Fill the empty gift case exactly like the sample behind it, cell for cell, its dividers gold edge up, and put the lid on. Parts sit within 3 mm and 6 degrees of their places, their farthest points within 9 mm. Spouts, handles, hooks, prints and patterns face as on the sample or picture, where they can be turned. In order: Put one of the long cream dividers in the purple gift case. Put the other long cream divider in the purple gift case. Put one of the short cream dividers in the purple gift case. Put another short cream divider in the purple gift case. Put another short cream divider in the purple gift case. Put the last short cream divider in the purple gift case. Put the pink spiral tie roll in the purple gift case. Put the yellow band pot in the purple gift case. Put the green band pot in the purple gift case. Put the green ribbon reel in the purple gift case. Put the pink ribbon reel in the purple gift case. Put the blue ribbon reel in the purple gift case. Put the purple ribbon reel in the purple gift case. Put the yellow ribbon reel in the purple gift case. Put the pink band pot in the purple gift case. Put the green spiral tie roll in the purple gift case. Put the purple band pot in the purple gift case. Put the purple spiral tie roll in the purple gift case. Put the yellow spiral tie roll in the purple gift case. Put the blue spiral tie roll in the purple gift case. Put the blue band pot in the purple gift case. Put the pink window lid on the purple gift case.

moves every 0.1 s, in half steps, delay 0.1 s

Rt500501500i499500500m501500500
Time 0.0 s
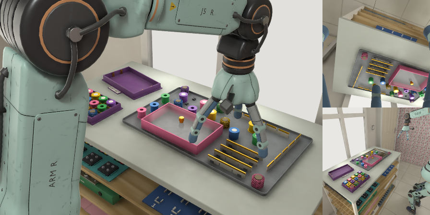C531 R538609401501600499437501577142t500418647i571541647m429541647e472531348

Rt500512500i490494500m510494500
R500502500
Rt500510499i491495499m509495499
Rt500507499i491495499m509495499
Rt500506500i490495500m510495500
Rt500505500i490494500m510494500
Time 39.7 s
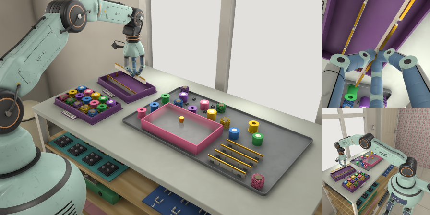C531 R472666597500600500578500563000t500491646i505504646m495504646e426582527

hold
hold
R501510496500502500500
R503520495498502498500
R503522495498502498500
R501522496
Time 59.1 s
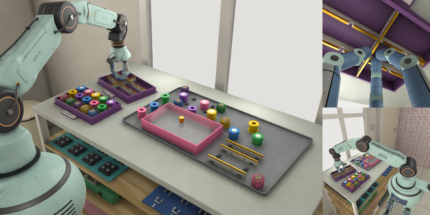C531 R457674605503600499438502578007t500483646i507504647m492505647e418584532

hold
R500490500t500498501i509506500m491505500
R503478497
R509462488500506500500t500499500i508505500
R518450475500514502500
R534452450500518502500
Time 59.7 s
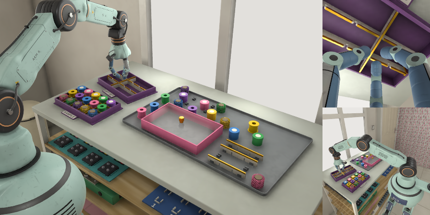C531 R458668603503600499441502580020t500481647i515509647m484509647e418579530

R547466426500522500500
R556482416500524500500
R558494415500522500500
R558500413500524500500
R559500411498524500500
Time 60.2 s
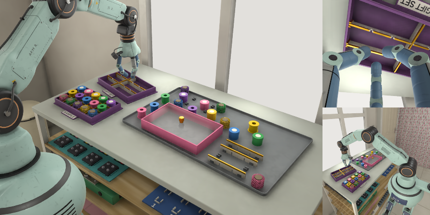C531 R470662585502600500457501590022t500482646i516510647m484510647e422568520

R558500413498524502500
R558500413500524502500
R558500413500524500500
R559498411498524500500
R557500410498524500500
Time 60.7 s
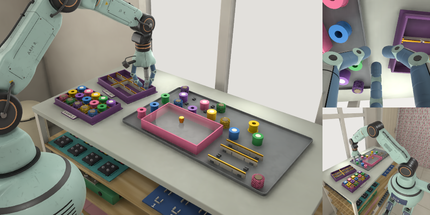C531 R486662560501600500479501598022t500482646i516510647m483510647e429560509

R559500411500524500500
R559500411500522500500
R559500411498522500500
R558500413498524500500
R556500412500524500500
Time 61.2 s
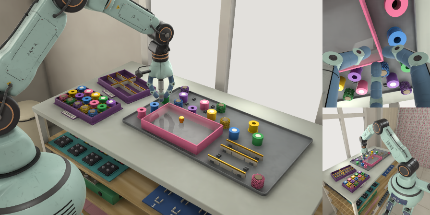C531 R504662533501600499503501600022t500482646i516510647m483510647e439557496

R556500412500524500500
R559500411500524500500
R559500411498524500500
R556500412498522500500
R556500412500524500500
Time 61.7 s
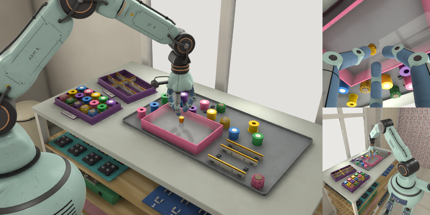C531 R518662511500600499524501597022t500482646i516510647m483510647e446558487

R559500411500524500500
R557500410500524500500
R557502410500524498500
R557504410500524498500
R556506412498522500500
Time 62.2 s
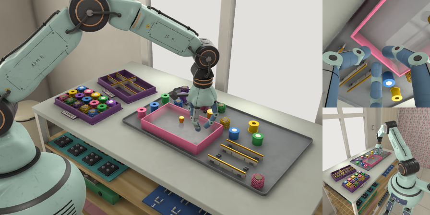C531 R534662487500600500545500589022t500482646i516510647m483510647e457563474

R558512413498522500500
R556518416500522500500
R547526428500522498500
R532530448500516498500
R519530469500510500500
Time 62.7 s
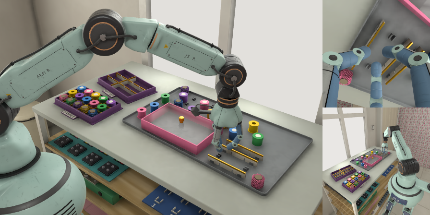C531 R549666464500600500563500578022t500482646i516510647m483510647e468574462

R509524488
R503512497
hold
hold
hold
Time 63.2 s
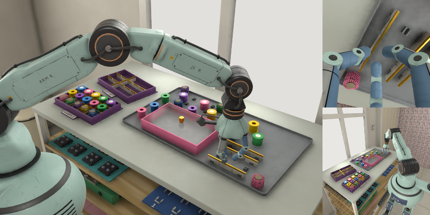C531 R551671460499600500566500575022t500482646i516510647m483510647e470579459

R500506502
R498514502
R498524500
R500528500
R500524500
